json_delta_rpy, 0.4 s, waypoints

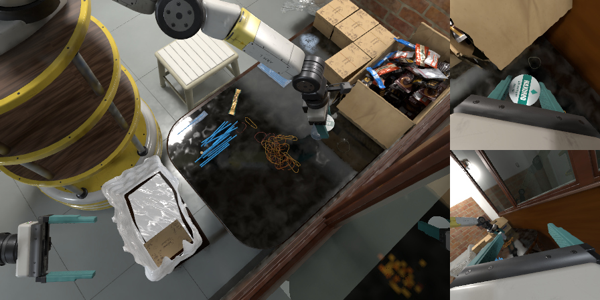R 597 -93 725, 61 78 -14, 72 -62 -32, 110. L 702 639 548, 34 25 -91, 59 -81 0, 62. Camera 856 114 1452, -31 23 -92, 64 77 -2

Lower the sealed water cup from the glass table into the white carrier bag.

{"right": {"position": {"x": 0.1, "y": 0.2, "z": -0.1}, "rotation": {"roll": 0.0, "pitch": -0.1, "yaw": 0.0}}, "left": {"position": {"x": 1.2, "y": -0.7, "z": 9.9}, "rotation": {"roll": 0.0, "pitch": -0.1, "yaw": -0.5}, "grip": 0.55}}
